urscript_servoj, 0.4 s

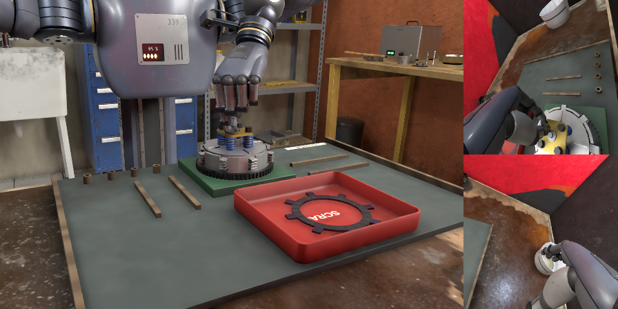R joints 111 70 -72 117 -102 106 -117, 461 -346 297, 0 0 -100, 92 -39 0, 96, tips 15 -12 123, 21 106 124, 4 106 125, -13 107 122, -28 104 102. L joints 119 33 -118 120 78 -40 47, 465 25 109, 0 1 -100, -68 74 1, 0, tips 16 -37 124, 16 -56 125, 7 -45 63, -11 -43 56, -22 -42 51. Torso joints 519. Camera 1061 -232 268, -87 38 -31, 40 92 2
servoj([1.9370, 1.2146, -1.2554, 2.0359, -1.7747, 1.8528, -2.0465]) # right
rq_move(0) # right
set_thumb([0.015, -0.012, 0.123]) # right
set_index([0.021, 0.106, 0.124]) # right
set_middle([0.004, 0.106, 0.125]) # right
set_ring([-0.013, 0.107, 0.122]) # right
set_little([-0.028, 0.104, 0.102]) # right
servoj([2.0818, 0.5787, -2.0651, 2.0920, 1.3679, -0.6988, 0.8214]) # left
rq_move(255) # left
set_thumb([0.016, -0.037, 0.124]) # left
set_index([0.016, -0.056, 0.125]) # left
set_middle([0.007, -0.045, 0.063]) # left
set_ring([-0.011, -0.043, 0.056]) # left
set_little([-0.022, -0.042, 0.051]) # left
set_torso([0.519])

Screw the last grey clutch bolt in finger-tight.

servoj([1.9357, 1.2149, -1.2563, 2.0347, -1.7759, 1.8511, -2.0477]) # right
servoj([1.8288, 0.6560, -1.8102, 1.9110, 1.8577, -0.7949, -0.1954]) # left
set_thumb([0.015, -0.051, 0.119]) # left
set_index([0.018, -0.042, 0.120]) # left
set_ring([-0.011, -0.043, 0.055]) # left
set_little([-0.021, -0.041, 0.051]) # left
